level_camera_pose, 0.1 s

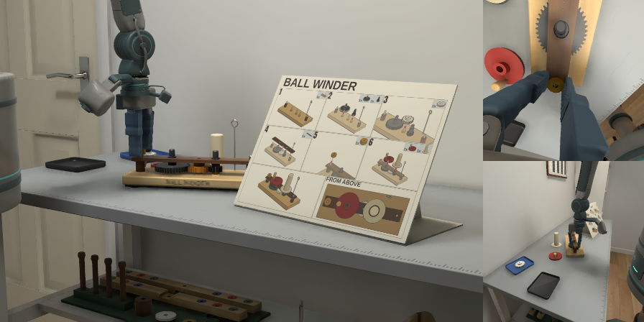R -250 287 1752, -1 100 0, -38 0 -93, 26. Base. Camera 367, 0 18 98, 100 1 0
R438572688499600500462500407026 B500500500

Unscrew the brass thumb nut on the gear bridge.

R439572688500600500511500401015
